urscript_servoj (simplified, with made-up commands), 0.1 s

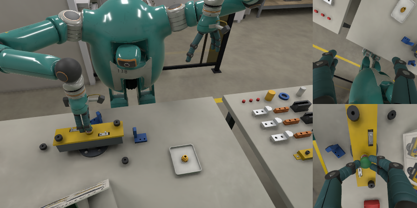R joints 89 68 -67 113 -86 90 -114, 436 -199 979, 3 0 -100, 100 -2 3, 18, tips 0 -18 145, 12 16 146, -12 18 146. L joints 110 95 -60 128 -55 102 -1, 300 270 1152, 1 0 -100, 42 -91 1, 126, tips 0 75 145, 12 -74 147, -12 -74 147. Torso joints 470. Base. Camera 939 -50 1548, -69 15 -70, 20 98 2
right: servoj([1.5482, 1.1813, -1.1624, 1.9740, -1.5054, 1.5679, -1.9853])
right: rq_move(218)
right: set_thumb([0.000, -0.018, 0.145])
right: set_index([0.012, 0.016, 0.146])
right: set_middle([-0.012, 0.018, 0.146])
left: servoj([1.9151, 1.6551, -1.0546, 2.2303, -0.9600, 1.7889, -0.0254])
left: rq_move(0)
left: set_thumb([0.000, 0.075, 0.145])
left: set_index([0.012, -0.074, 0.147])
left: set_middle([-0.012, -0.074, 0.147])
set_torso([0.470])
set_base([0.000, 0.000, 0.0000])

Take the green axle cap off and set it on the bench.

right: servoj([1.5650, 1.1713, -1.1600, 1.9502, -1.4955, 1.5850, -1.8271])
right: rq_move(250)
right: set_thumb([0.000, -0.001, 0.138])
right: set_index([0.012, 0.004, 0.142])
right: set_middle([-0.012, 0.003, 0.141])
